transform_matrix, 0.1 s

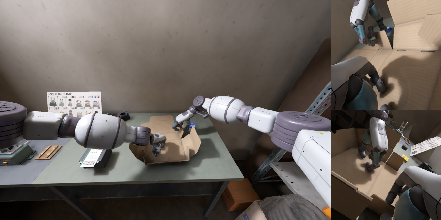R 830 -112 41, -1 7 -100, -11 99 7, 10, tips 24 36 133, 26 78 135, 9 55 93. L 688 38 -1, 0 0 -100, -87 50 0, 16, tips 23 -32 131, 26 -82 132, 9 -54 91. Base. Head 0 33. Camera 212 0 622, 84 0 -54, 0 -100 0
right matrix: -0.994 -0.106 -0.005 0.830 -0.107 0.992 0.073 -0.112 -0.002 0.073 -0.997 0.041; gripper: 0.010; thumb: 0.024 0.036 0.133; index: 0.026 0.078 0.135; middle: 0.009 0.055 0.093
left matrix: -0.499 -0.867 0.001 0.688 -0.867 0.499 0.003 0.038 -0.003 0.000 -1.000 -0.001; gripper: 0.016; thumb: 0.023 -0.032 0.131; index: 0.026 -0.082 0.132; middle: 0.009 -0.054 0.091
base: 0.000 0.000 0.000
head: -0.001 0.575

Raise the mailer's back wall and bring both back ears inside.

right matrix: -0.994 -0.106 -0.007 0.831 -0.107 0.992 0.073 -0.113 -0.001 0.073 -0.997 0.040; gripper: 0.006; thumb: 0.024 0.039 0.133; index: 0.026 0.073 0.135
left matrix: -0.498 -0.867 -0.002 0.688 -0.867 0.498 0.007 0.038 -0.006 0.005 -1.000 -0.008; gripper: 0.018; thumb: 0.024 -0.031 0.133; index: 0.026 -0.085 0.135; middle: 0.009 -0.054 0.090
